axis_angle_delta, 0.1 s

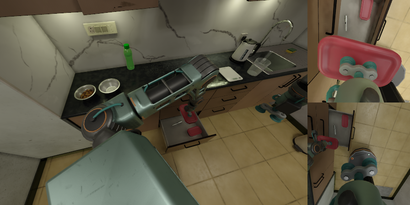R 532 -63 1099, 0 0 -100, 0 -100 0, 40. L 577 202 705, -1 0 -100, -44 -90 1, 0. Camera 97 56 1422, 38 45 -81, 77 -64 0

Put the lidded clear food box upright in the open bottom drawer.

right position: 0.0 0.0 0.0
left position: -0.1 0.1 -5.3; rotation: -0.24 -0.82 0.52 0.6
